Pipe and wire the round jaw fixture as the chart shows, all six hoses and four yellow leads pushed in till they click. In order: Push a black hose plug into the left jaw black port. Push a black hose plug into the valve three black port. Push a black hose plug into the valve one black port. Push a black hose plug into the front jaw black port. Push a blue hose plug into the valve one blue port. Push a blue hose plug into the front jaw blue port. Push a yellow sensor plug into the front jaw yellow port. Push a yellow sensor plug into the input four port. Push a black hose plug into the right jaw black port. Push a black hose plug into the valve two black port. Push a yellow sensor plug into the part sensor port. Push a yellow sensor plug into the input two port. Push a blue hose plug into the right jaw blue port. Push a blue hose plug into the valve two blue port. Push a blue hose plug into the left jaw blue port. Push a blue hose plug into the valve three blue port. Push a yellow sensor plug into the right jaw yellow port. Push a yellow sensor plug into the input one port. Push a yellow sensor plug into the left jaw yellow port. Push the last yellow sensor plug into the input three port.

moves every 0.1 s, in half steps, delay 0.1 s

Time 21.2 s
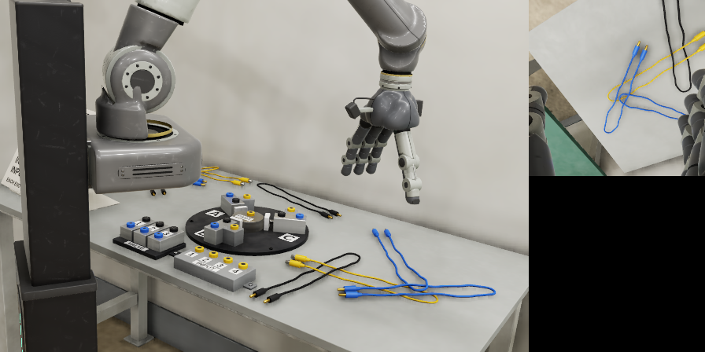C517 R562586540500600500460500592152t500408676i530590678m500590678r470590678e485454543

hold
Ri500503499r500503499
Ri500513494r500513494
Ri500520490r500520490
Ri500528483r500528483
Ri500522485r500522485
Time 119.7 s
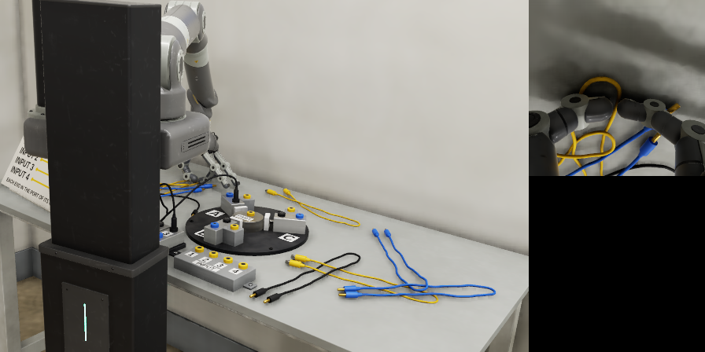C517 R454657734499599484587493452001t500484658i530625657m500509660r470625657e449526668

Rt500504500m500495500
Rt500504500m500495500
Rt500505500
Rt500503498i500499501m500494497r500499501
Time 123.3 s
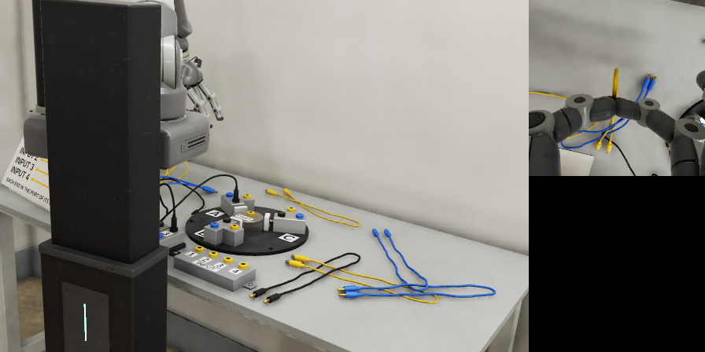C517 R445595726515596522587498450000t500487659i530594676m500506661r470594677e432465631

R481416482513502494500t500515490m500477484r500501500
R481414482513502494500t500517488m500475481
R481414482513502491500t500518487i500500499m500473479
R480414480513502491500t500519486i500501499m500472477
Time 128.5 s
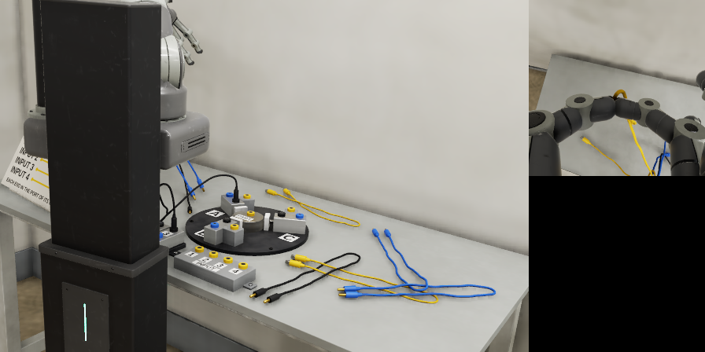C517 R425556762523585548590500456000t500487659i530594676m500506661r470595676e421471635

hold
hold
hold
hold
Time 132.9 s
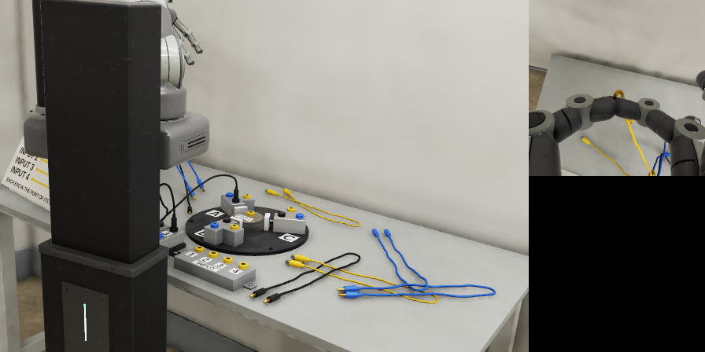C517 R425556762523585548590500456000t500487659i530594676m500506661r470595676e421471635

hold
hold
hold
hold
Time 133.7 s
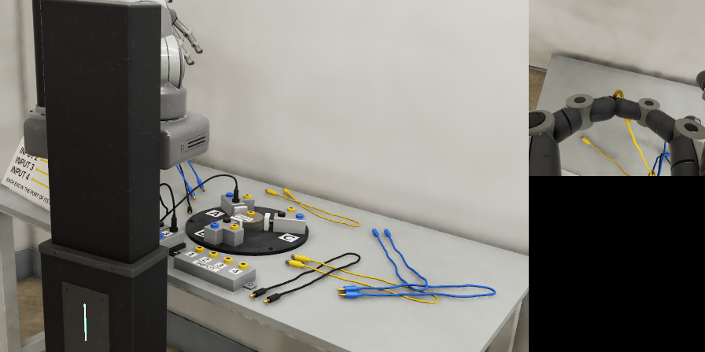C517 R425556762523585548590500456000t500487659i530594676m500506661r470595676e421471635

hold
hold
hold
hold
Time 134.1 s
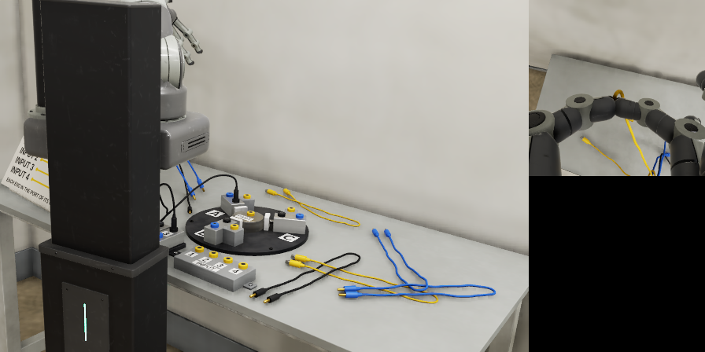C517 R425556762523585548590500456000t500487659i530594676m500506661r470595676e421471635

hold
hold
hold
hold
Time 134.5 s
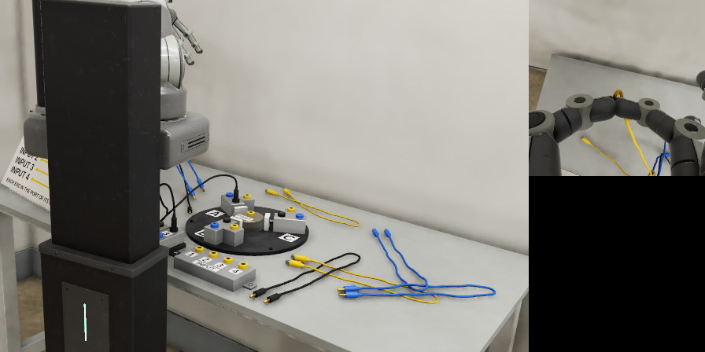C517 R425556762523585548590500456000t500487659i530594676m500506661r470595676e421471635

hold
hold
hold
hold
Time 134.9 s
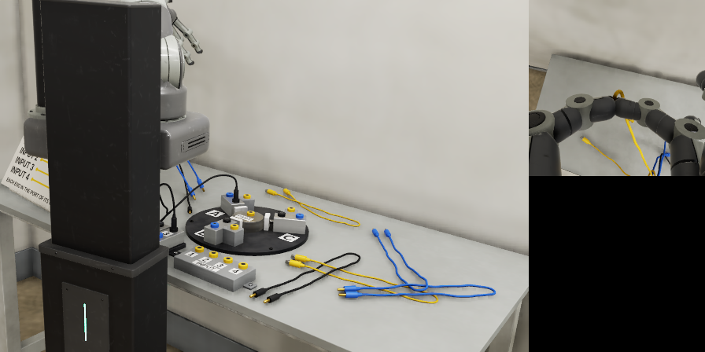C517 R425556762523585548590500456000t500487659i530594676m500506661r470595676e421471635

hold
hold
hold
hold
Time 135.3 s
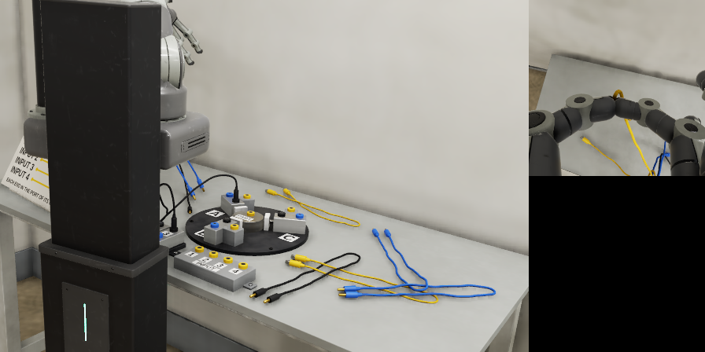C517 R425556762523585548590500456000t500487659i530594676m500506661r470595676e421471635

hold
hold
hold
hold
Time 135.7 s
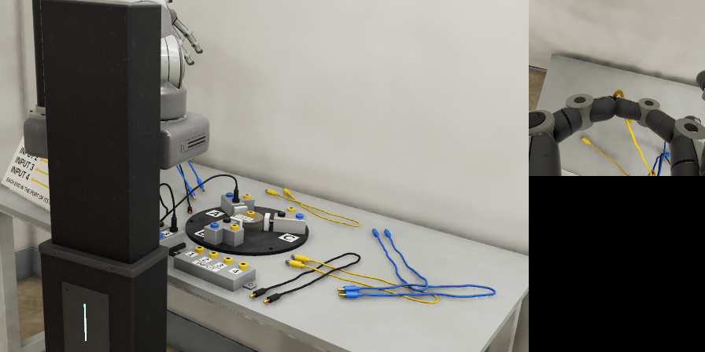C517 R425556762523585548590500456000t500487659i530594676m500506661r470595676e421471635

hold
hold
hold
hold
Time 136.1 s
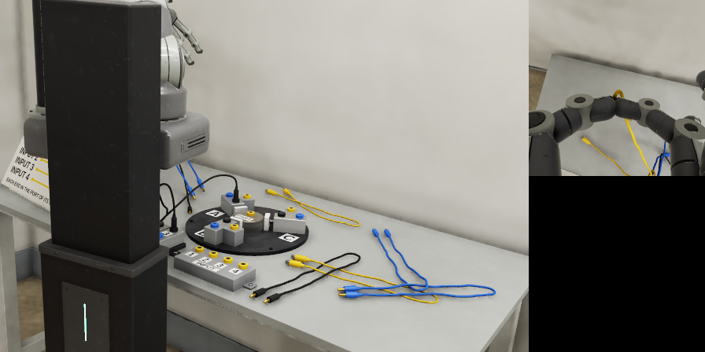C517 R425556762523585548590500456000t500487659i530594676m500506661r470595676e421471635

hold
hold
hold
hold
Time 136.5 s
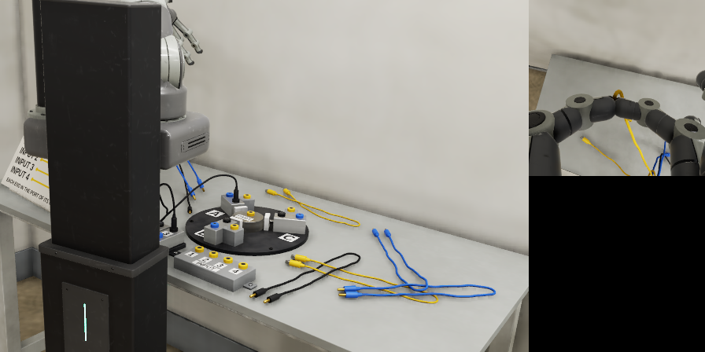C517 R425556762523585548590500456000t500487659i530594676m500506661r470595676e421471635

hold
hold
hold
R487498519503494497500
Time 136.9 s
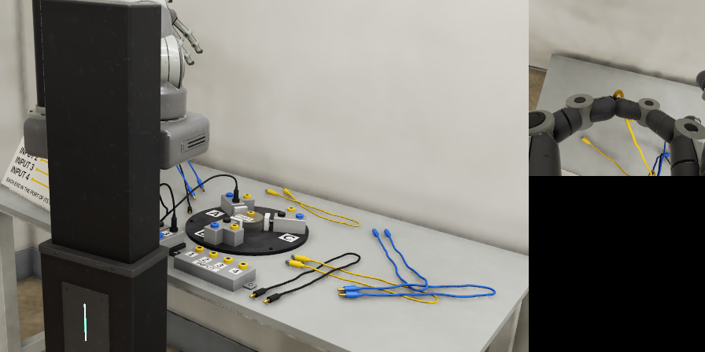C517 R425556762523585548590500456000t500487659i530594676m500506661r470595676e421471635

R473498539509488495500
R467502547512486495500
R466500546514486495500
R467498545514486495500
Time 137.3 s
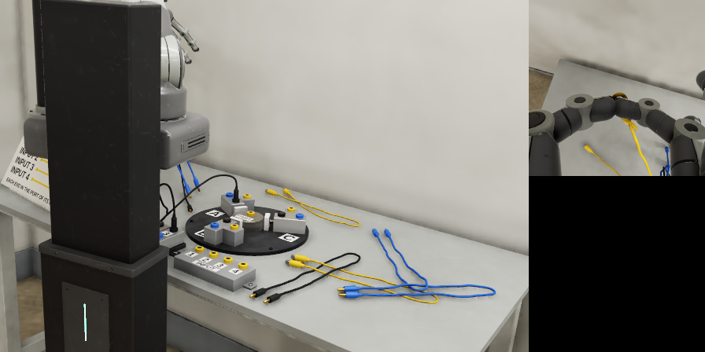C517 R420556771522581555593500464000t500487659i530594676m500506661r470595676e419475639

R466498546513486497500
R467500547513486497500
R469502546513484497500t500517488m500474480r500499500
R467500545514484498500t500519486m500472477
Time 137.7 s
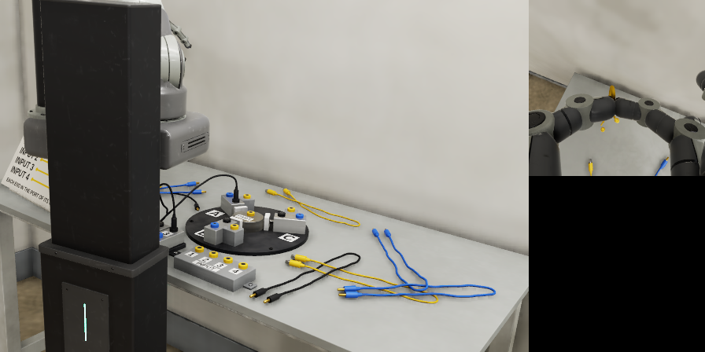C517 R412555781518574564597499474000t500487659i530594676m500506661r470595676e417481643

R467498545514486498500
R467500545514486498500
R467500545516484500500r500501500
R469500543516486500500
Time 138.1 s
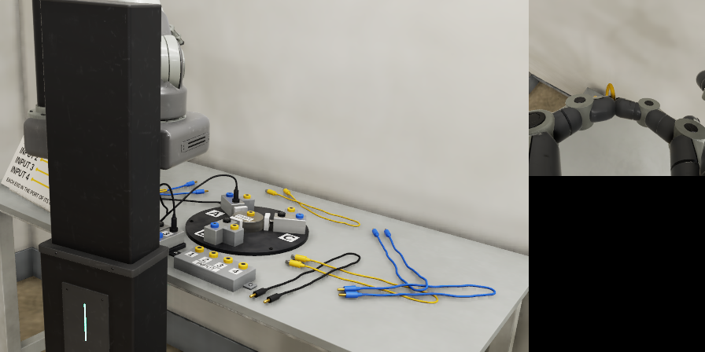C517 R405555792511567573599499485000t500487659i530594676m500506661r470594677e416487647

R473498539513488499500
R483500523507492499500m500472478
R495500507
Rt500518488m500473480r500499500
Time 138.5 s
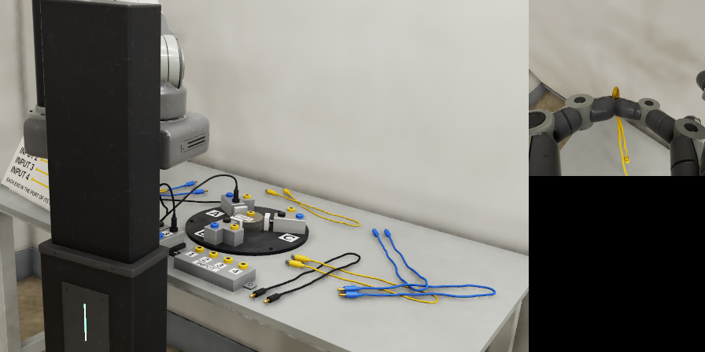C517 R400556799506562578600499492000t500487659i530594676m500506661r470595676e415491650

Rt500515490i500497502m500478484r500497501
R500500500501500502500t500511493i500495502m500483489r500495502
Rt500510493i500497501m500484490r500498501
R502498499i500501500r500501500
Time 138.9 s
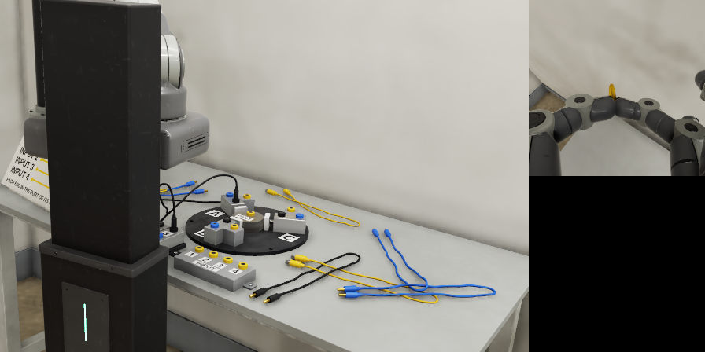C517 R400555799506562579600500492000t500487660i530591678m500506662r470591678e415490650

Ri500503499r500502499
Ri500503499r500502499
hold
hold
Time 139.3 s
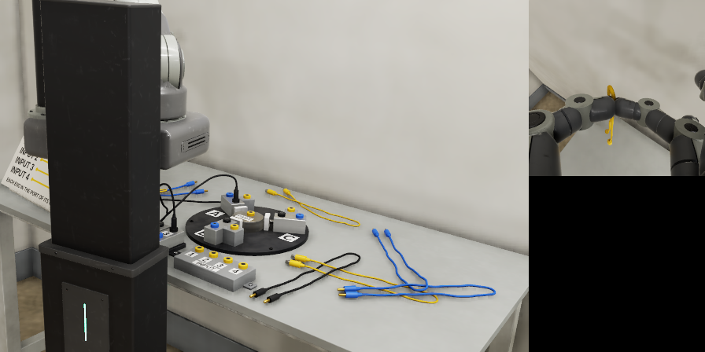C517 R400555799506561579600500492000t500487660i530593677m500506662r470593677e415490650

Rr500501499
hold
hold
hold
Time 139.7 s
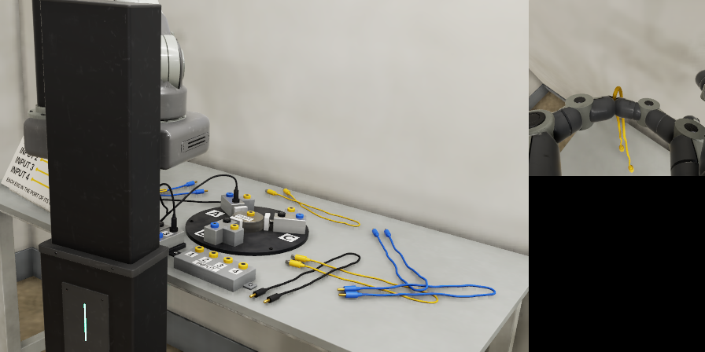C517 R400555799506562579600500492000t500487660i530594677m500506662r470594676e415490650

hold
hold
hold
hold
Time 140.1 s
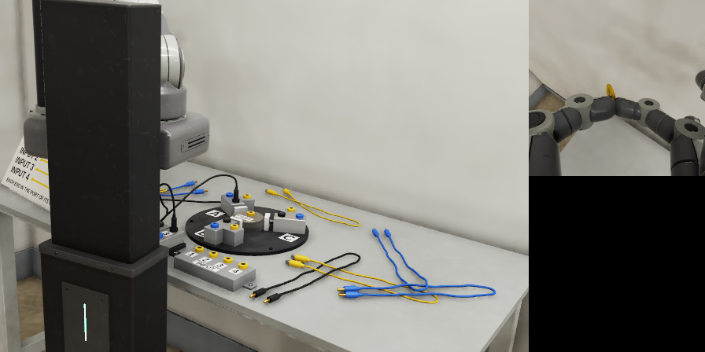C517 R400555799506562579600500492000t500487660i530594677m500506662r470594676e415490650

hold
hold
hold
hold
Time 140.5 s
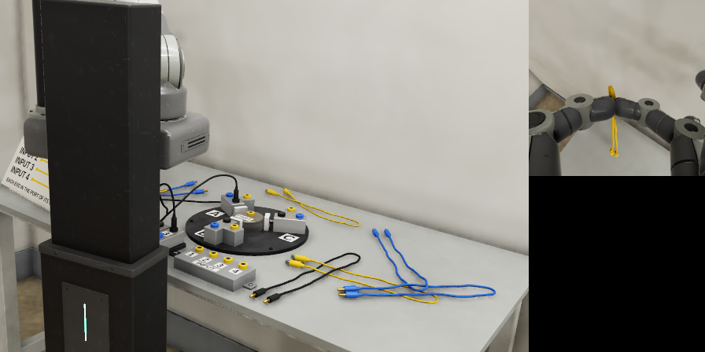C517 R400555799506562579600500492000t500487660i530594677m500506662r470594676e415490650

hold
hold
hold
hold
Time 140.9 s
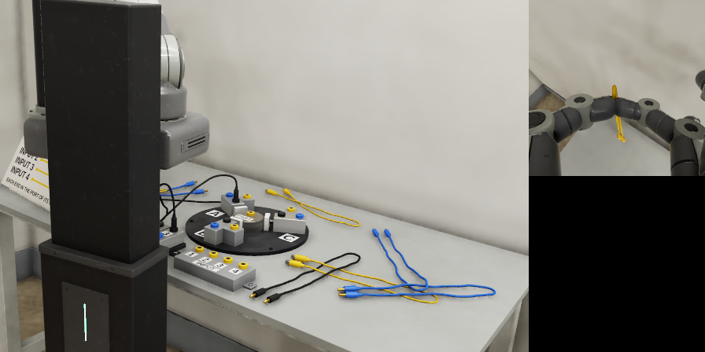C517 R400555799506562579600500492000t500487660i530594677m500506662r470594676e415490650

hold
hold
hold
hold
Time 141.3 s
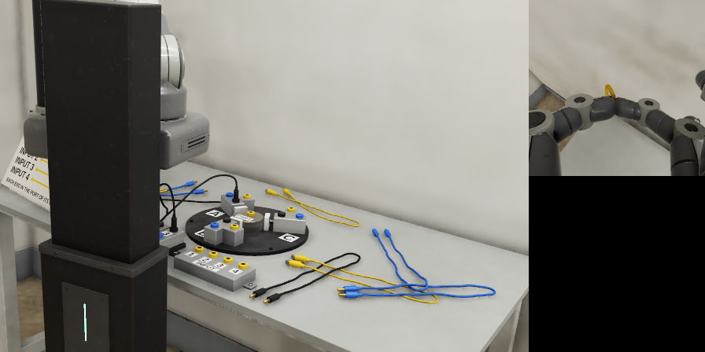C517 R400555799506562579600500492000t500487660i530594677m500506662r470594676e415490650

hold
hold
hold
hold
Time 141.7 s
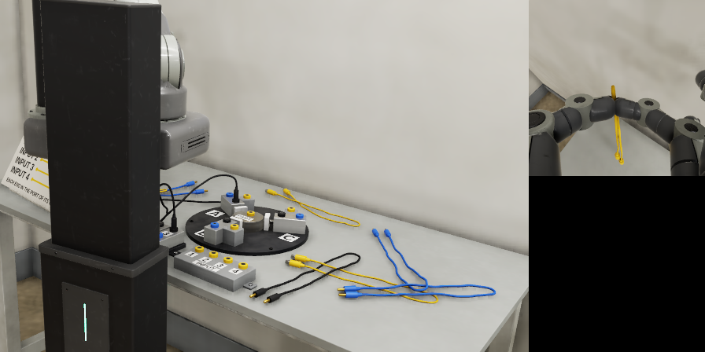C517 R400555799506562579600500492000t500487660i530594677m500506662r470594676e415490650

hold
hold
hold
hold
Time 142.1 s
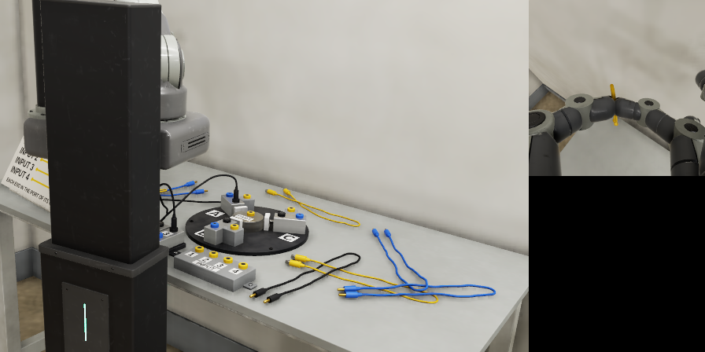C517 R400555799506562579600500492000t500487660i530594677m500506662r470594676e415490650

hold
hold
hold
hold
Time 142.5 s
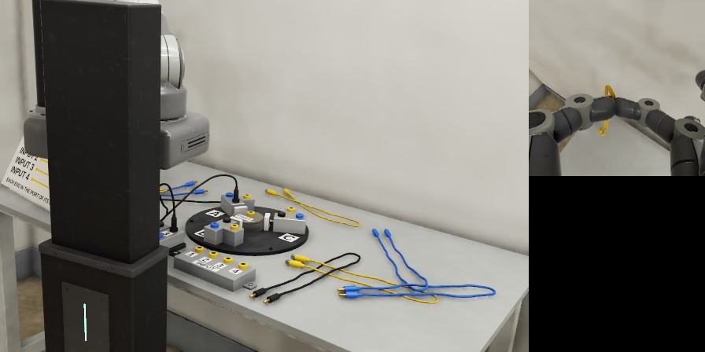C517 R400555799506562579600500492000t500487660i530594677m500506662r470594676e415490650

hold
hold
hold
hold
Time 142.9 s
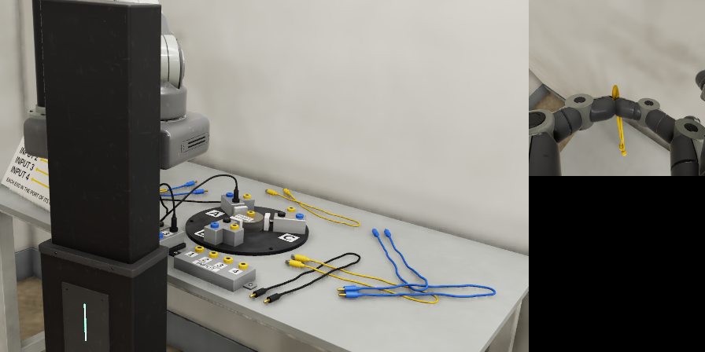C517 R400555799506562579600500492000t500487660i530594677m500506662r470594676e415490650

hold
hold
hold
hold
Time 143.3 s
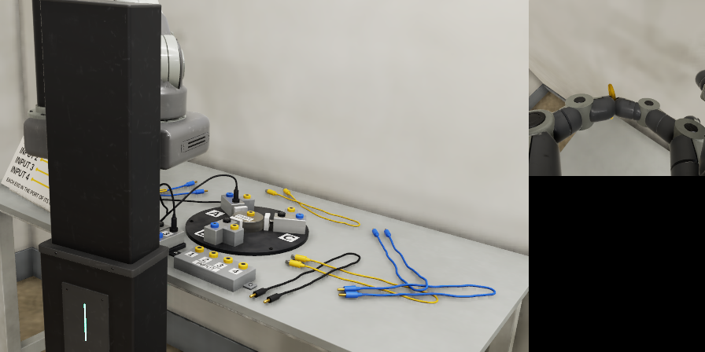C517 R400555799506562579600500492000t500487660i530594677m500506662r470594676e415490650

hold
hold
hold
hold
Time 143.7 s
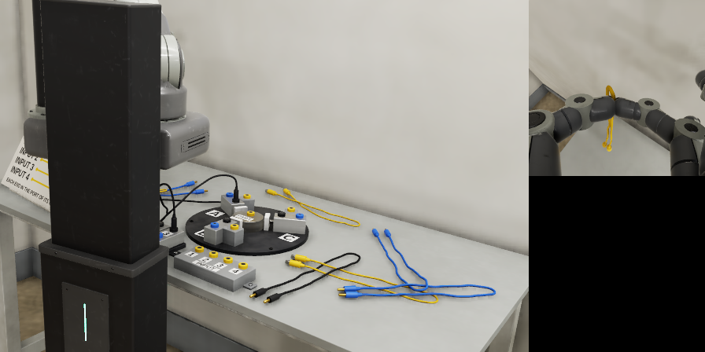C517 R400555799506562579600500492000t500487660i530594677m500506662r470594676e415490650

hold
hold
hold
hold
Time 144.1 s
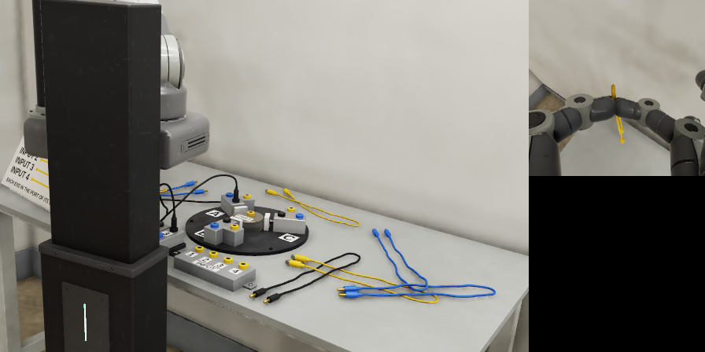C517 R400555799506562579600500492000t500487660i530594677m500506662r470594676e415490650

hold
hold
R500502497
R499510477494506500500
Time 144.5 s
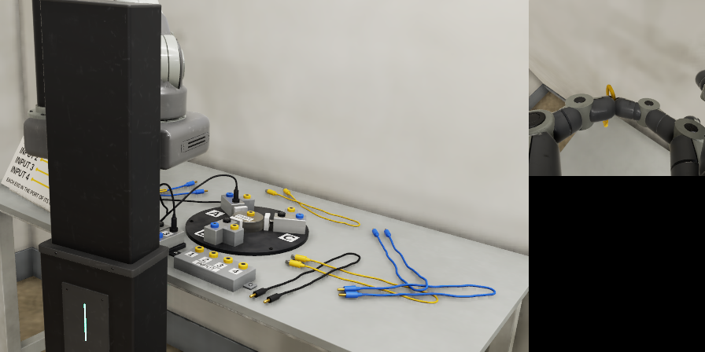C517 R400555799506562579600500492000t500487660i530594677m500506662r470594676e415490650

R498520452490514501500
R493528434487518501500t500511493i500501500m500483489
R494534426486520502500t500513491m500481486e472474468
R501536425484522503500t500515490m500478484e477476470
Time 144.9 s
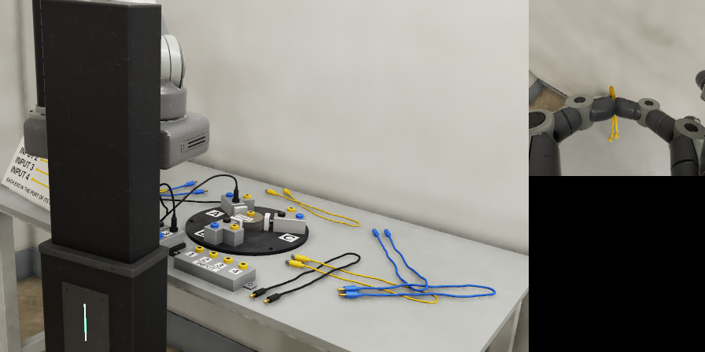C517 R399560788513567573598500482000t500487660i530594676m500506662r470594676e409485644

R512536426484522503500t500516489m500476482
R530536428483518504500t500518488m500473480
R553536433483514504500t500519486m500471477
R572534440483512504500
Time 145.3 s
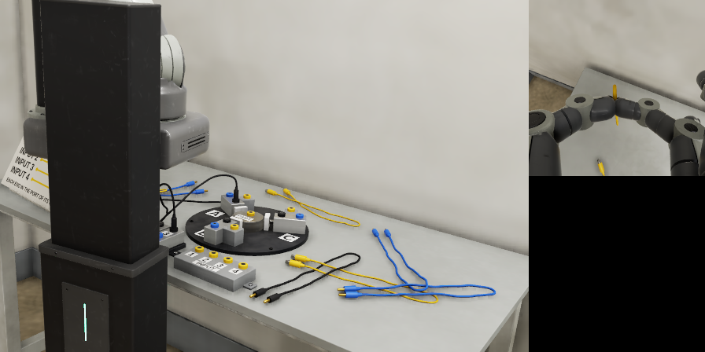C517 R403569771520575562595501468000t500488660i530595677m500505662r470594676e408479638

R580534446483510504500
R582534447483508504500
R583536449484506506500
R584538450486506505500
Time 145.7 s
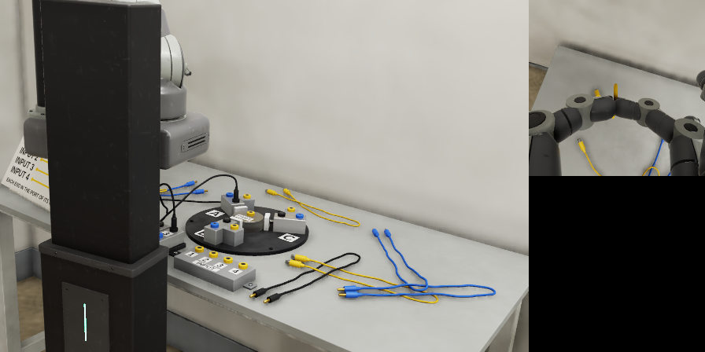C517 R421576759521583552593500462000t500488660i530595677m500505662r470594676e417473636

R581542453486506505500
R580550454487504503500t500518487i500499500m500473479
R579554457487504503500t500515489i500498500m500477483r500499501
R579558457487504503500t500512492i500497501m500481488r500497502e552502513
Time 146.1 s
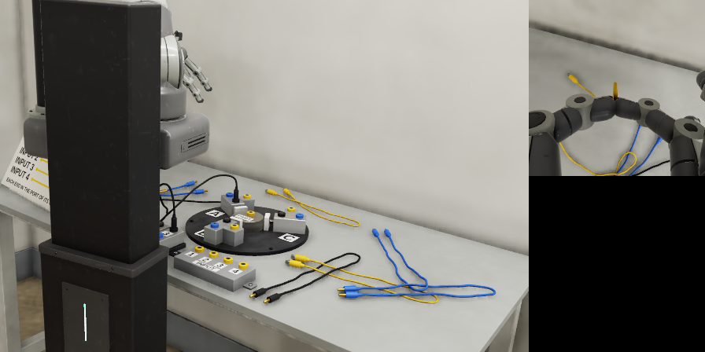C517 R439587748520588543591499459000t500487660i530594677m500505662r470594676e426471637

R581560459490502504500t500511493m500483489r500498501
R579560460490502504500i500501500m500484490r500499500
R576560460489502502500r500501499
R573564462489502502500r500502499
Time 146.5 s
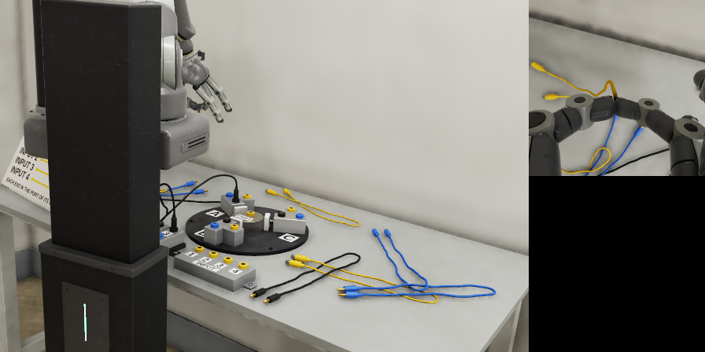C517 R456600739519592535590498457000t500487660i530593677m500505662r470592677e437473641

R570570465489502502500
R565572468489502502500
R557574471489502502500i500501499r500501500
R548576476489502502500m500483488
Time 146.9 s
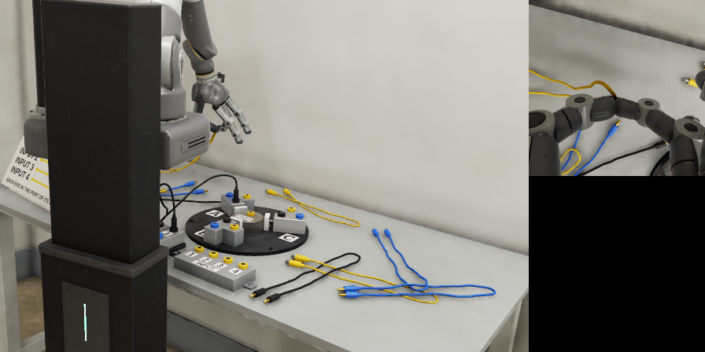C517 R471616731518595527590495456000t500487660i530594677m500506662r470594676e447480647

R544580480487500503500m500484490
R541582483487500503500
R540580481489502502500m500483488e542556533
R535576483490502501500m500484490
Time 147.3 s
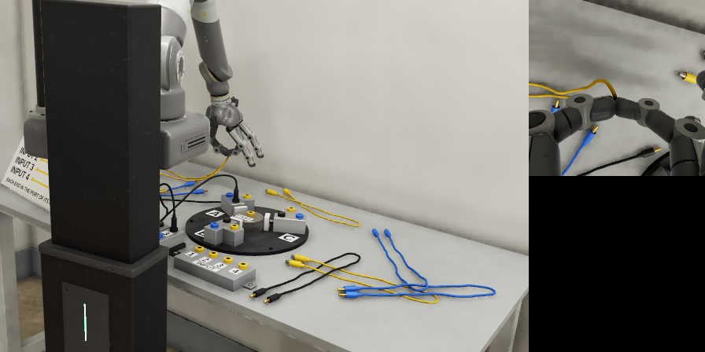C517 R481634727516597517590493456000t500487660i530594676m500506662r470595676e456492655

R532570485490500501500t500512492m500482488
R524560487493500501500t500514490m500479485
R516550491496500501500t500511493i500499501m500484489r500499500
R515546492497500500500
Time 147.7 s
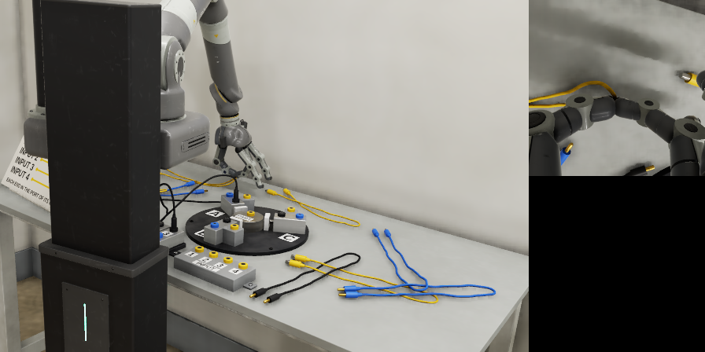C517 R487649723515598510589491456000t500487660i530594676m500505662r470594676e461503660

R513542494496500498500
R507526496r500501500
Rt500512492i500499500m500482488
Rt500514490m500479485
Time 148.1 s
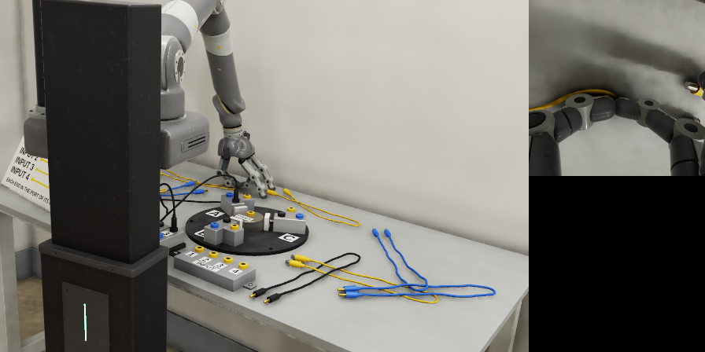C517 R489655723517598508589488457000t500487660i530594676m500506662r470595676e460507662

Rt500516489m500477483
Ri500501500m500476482
Rt500510492i500508496m500485488r500506497
Rt500498498i500520489m500502495r500513493
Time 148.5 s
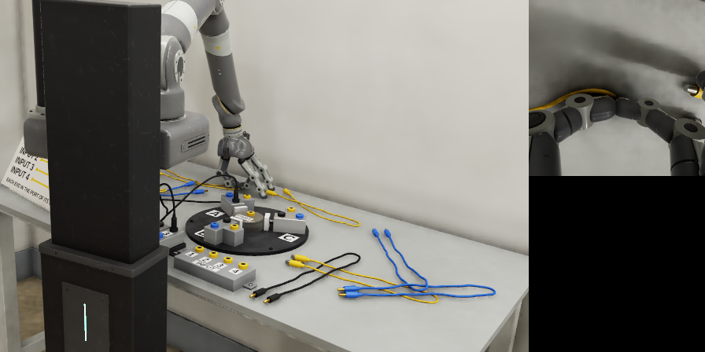C517 R489655723517598507589488457000t500487660i530595676m500506662r470596676e460508662

Rt500490498i500522487m500514498r500525484
Rt500488499i500520486m500516499r500523484
Rt500487501i500514489m500515501r500517488
Rt500489502i500508493m500507501
